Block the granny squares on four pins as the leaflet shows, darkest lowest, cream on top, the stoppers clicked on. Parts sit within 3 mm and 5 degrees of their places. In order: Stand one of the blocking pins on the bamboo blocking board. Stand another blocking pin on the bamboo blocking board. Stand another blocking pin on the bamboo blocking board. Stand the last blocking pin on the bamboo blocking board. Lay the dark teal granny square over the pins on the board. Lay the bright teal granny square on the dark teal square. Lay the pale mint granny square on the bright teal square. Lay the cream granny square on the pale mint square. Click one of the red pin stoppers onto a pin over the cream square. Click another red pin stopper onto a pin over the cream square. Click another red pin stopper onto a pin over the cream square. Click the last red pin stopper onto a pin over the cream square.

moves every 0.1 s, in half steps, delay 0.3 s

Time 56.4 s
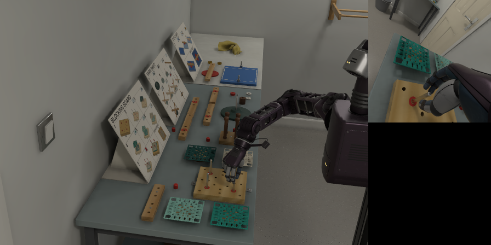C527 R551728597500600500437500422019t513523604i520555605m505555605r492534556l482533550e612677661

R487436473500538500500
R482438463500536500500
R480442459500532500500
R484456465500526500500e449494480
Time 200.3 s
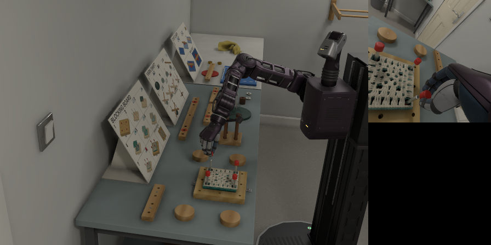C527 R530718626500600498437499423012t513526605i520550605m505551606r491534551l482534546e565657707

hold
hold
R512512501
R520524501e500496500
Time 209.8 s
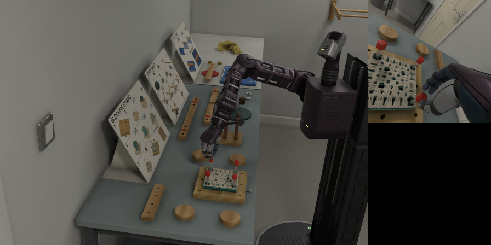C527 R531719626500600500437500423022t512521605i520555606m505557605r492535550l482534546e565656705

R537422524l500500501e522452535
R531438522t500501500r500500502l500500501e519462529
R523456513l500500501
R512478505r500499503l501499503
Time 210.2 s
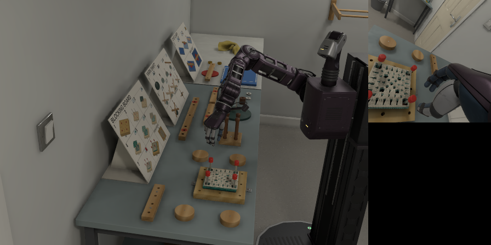C527 R535704628499600500437500423031t512517605i520561606m505560605r492535552l482534547e568647710

hold
Rl500500501
hold
hold
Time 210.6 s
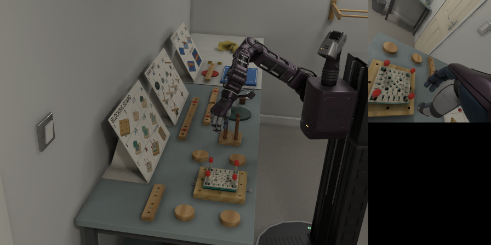C527 R539695632499600500436500423030t512518605i520561606m505560605r492535554l481534548e571641714

Rl501500500
hold
hold
hold
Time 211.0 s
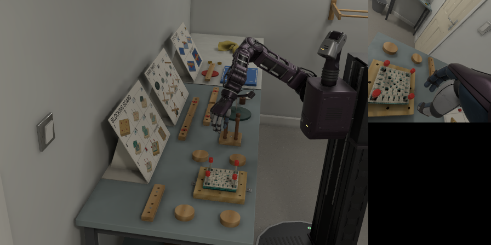C527 R539694632500600500437500423030t512518605i520561606m505560605r492534556l482533550e571641714

hold
hold
hold
hold
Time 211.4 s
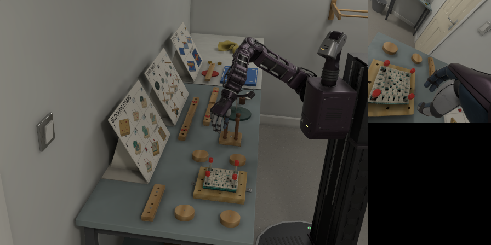C527 R539694632500600500437500423030t512518605i520561606m505560605r492534556l482533550e571641714

done
